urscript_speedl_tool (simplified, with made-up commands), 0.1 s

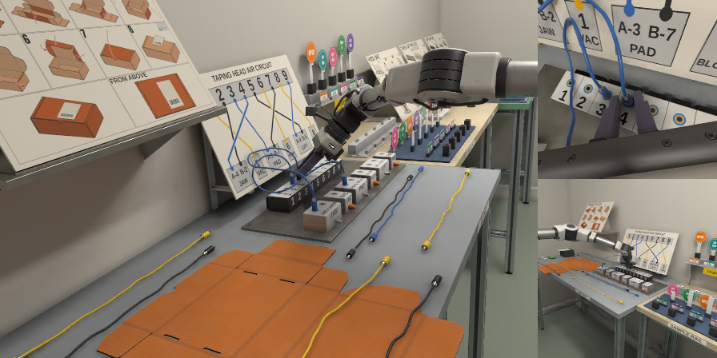R 51 389 1260, -70 71 1, 0 -1 100, 20. Base. Camera 458, -3 30 95, 100 9 0

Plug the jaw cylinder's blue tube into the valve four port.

speedl(in_tool([0.000, 0.000, 0.000, 0.00, 0.00, 0.00]), a=5)
rq_move(201)
set_base([0.000, 0.000, 0.00])
